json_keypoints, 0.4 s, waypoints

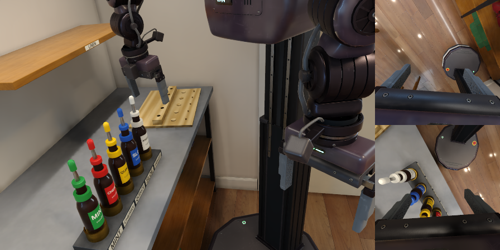R 320 -168 317, -14 -3 -99, -25 97 0, 110. L 336 366 296, 0 0 -100, 0 -100 0, 110. Base. Camera 670 523 637, -49 -72 -49, -79 61 -11
{"right": {"points": [336.6, -163.8, 436.3, 336.7, -230.5, 317.3, 303.9, -104.9, 317.6]}, "left": {"points": [336.7, 366.5, 415.9, 336.5, 301.3, 296.1, 336.5, 431.3, 295.8]}, "base": [0.0, 0.0, 0.000]}

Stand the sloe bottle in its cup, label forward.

{"done": true}
